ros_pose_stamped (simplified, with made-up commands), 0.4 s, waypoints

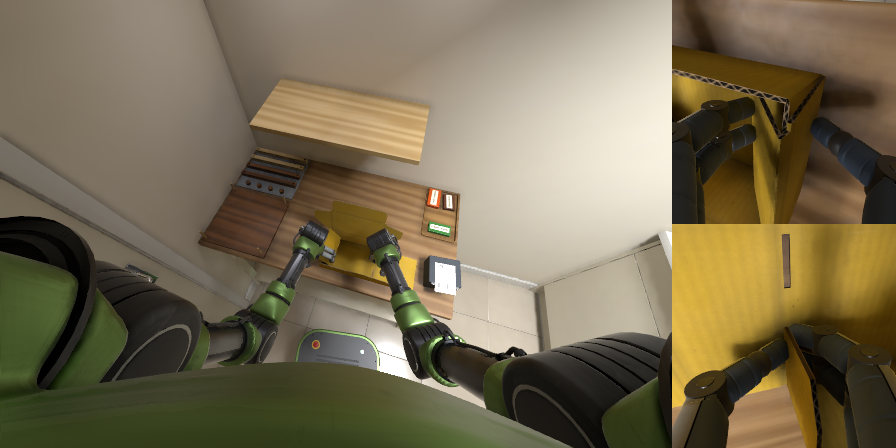R 477 -115 19, 17 20 -97, 10 97 22, 0, tips 0 -3 143, 12 11 146, -12 11 146. L 449 104 44, 3 -39 -92, 15 91 -38, 41, tips 0 29 144, 12 -30 146, -12 -28 146. Base. Head 8 61. Camera 93 10 982, 48 7 -87, 14 -99 0
right_pose: {position: {x: 0.4774, y: -0.1151, z: 0.0189}, orientation: {x: 0.058, y: 0.990, z: 0.104, w: 0.079}}
right_gripper: {position: 0.0000}
right_thumb: {thumb_x: 0.0000, thumb_y: -0.0033, thumb_z: 0.1431}
right_index: {index_x: 0.0115, index_y: 0.0109, index_z: 0.1463}
right_middle: {middle_x: -0.0115, middle_y: 0.0108, middle_z: 0.1462}
left_pose: {position: {x: 0.4485, y: 0.1042, z: 0.0441}, orientation: {x: 0.072, y: 0.977, z: -0.198, w: 0.029}}
left_gripper: {position: 0.0410}
left_thumb: {thumb_x: 0.0000, thumb_y: 0.0293, thumb_z: 0.1444}
left_index: {index_x: 0.0115, index_y: -0.0297, index_z: 0.1459}
left_middle: {middle_x: -0.0115, middle_y: -0.0280, middle_z: 0.1458}
base: {forward: 0.0000, left: 0.0000, turn_left: 0.000}
head: {pan: 0.137, tilt: 1.065}

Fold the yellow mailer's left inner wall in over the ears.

right_pose: {position: {x: 0.4771, y: -0.1157, z: 0.0076}, orientation: {x: 0.058, y: 0.990, z: 0.100, w: 0.079}}
right_thumb: {thumb_x: 0.0000, thumb_y: 0.0046, thumb_z: 0.1400}
right_index: {index_x: 0.0115, index_y: -0.0012, index_z: 0.1429}
right_middle: {middle_x: -0.0115, middle_y: 0.0024, middle_z: 0.1433}
left_pose: {position: {x: 0.4503, y: 0.1109, z: 0.0256}, orientation: {x: 0.070, y: 0.980, z: -0.181, w: 0.032}}
left_gripper: {position: 0.0200}
left_thumb: {thumb_x: 0.0000, thumb_y: 0.0224, thumb_z: 0.1433}
left_index: {index_x: 0.0115, index_y: -0.0223, index_z: 0.1449}
left_middle: {middle_x: -0.0115, middle_y: -0.0211, middle_z: 0.1449}
base: {forward: 0.0000, left: 0.0001, turn_left: 0.000}
